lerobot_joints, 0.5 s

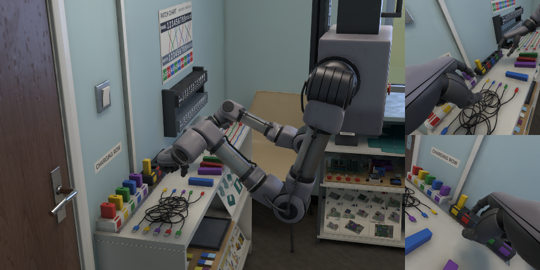R joints 16 6 98 42 -63 -24, 600 -181 90, 24 37 -90, 83 40 39, 9, tips 21 32 125, 23 79 125, 5 34 76, -11 32 67, -26 33 61. L joints 10 -4 122 33 -88 -12, 499 124 154, 7 -40 -91, -86 44 -26, 15, tips 21 -35 124, 25 -95 126, 5 -35 76, -11 -33 67, -26 -32 61. Torso joints 457. Base. Camera -91 1417 785, 34 -88 -34, -93 -36 -3
{"right_j1.pos": 16.0, "right_j2.pos": 5.7, "right_j3.pos": 97.7, "right_j4.pos": 41.8, "right_j5.pos": -63.5, "right_j6.pos": -24.1, "right_grip.pos": 10, "right_thumb_x.pos": 21.0, "right_thumb_y.pos": 32.0, "right_thumb_z.pos": 124.9, "right_index_x.pos": 23.3, "right_index_y.pos": 78.6, "right_index_z.pos": 125.4, "right_middle_x.pos": 5.0, "right_middle_y.pos": 33.9, "right_middle_z.pos": 76.3, "right_ring_x.pos": -10.6, "right_ring_y.pos": 32.3, "right_ring_z.pos": 67.2, "right_little_x.pos": -26.0, "right_little_y.pos": 32.7, "right_little_z.pos": 60.7, "left_j1.pos": 9.8, "left_j2.pos": -3.7, "left_j3.pos": 121.8, "left_j4.pos": 32.8, "left_j5.pos": -88.2, "left_j6.pos": -11.6, "left_grip.pos": 16, "left_thumb_x.pos": 20.8, "left_thumb_y.pos": -34.6, "left_thumb_z.pos": 124.5, "left_index_x.pos": 24.9, "left_index_y.pos": -95.1, "left_index_z.pos": 125.8, "left_middle_x.pos": 5.0, "left_middle_y.pos": -34.5, "left_middle_z.pos": 75.8, "left_ring_x.pos": -10.6, "left_ring_y.pos": -32.7, "left_ring_z.pos": 67.2, "left_little_x.pos": -25.9, "left_little_y.pos": -32.3, "left_little_z.pos": 61.0, "t1.pos": 457.2, "forward.pos": 0.0, "left.pos": 0.0, "turn_left.pos": 0.0}

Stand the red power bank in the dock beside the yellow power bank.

{"right_j1.pos": 7.5, "right_j2.pos": 12.2, "right_j3.pos": 106.8, "right_j4.pos": 47.7, "right_j5.pos": -62.6, "right_j6.pos": -43.4, "right_grip.pos": 9, "right_thumb_x.pos": 21.0, "right_thumb_y.pos": 32.1, "right_thumb_z.pos": 124.9, "right_index_x.pos": 23.3, "right_index_y.pos": 78.5, "right_index_z.pos": 125.5, "right_middle_x.pos": 5.0, "right_middle_y.pos": 33.7, "right_middle_z.pos": 76.7, "right_ring_x.pos": -10.1, "right_ring_y.pos": 31.7, "right_ring_z.pos": 67.9, "right_little_x.pos": -26.3, "right_little_y.pos": 32.7, "right_little_z.pos": 60.8, "left_j1.pos": 9.7, "left_j2.pos": -3.8, "left_j3.pos": 121.8, "left_j4.pos": 32.7, "left_j5.pos": -88.2, "left_j6.pos": -11.7, "left_grip.pos": 16, "left_thumb_x.pos": 21.0, "left_thumb_y.pos": -34.1, "left_thumb_z.pos": 124.7, "left_index_x.pos": 24.7, "left_index_y.pos": -95.0, "left_index_z.pos": 125.9, "left_middle_x.pos": 5.0, "left_middle_y.pos": -34.5, "left_middle_z.pos": 75.9, "left_ring_x.pos": -10.2, "left_ring_y.pos": -32.6, "left_ring_z.pos": 67.5, "left_little_x.pos": -26.1, "left_little_y.pos": -31.9, "left_little_z.pos": 61.8, "t1.pos": 457.2, "forward.pos": 0.0, "left.pos": 0.0, "turn_left.pos": 0.0}
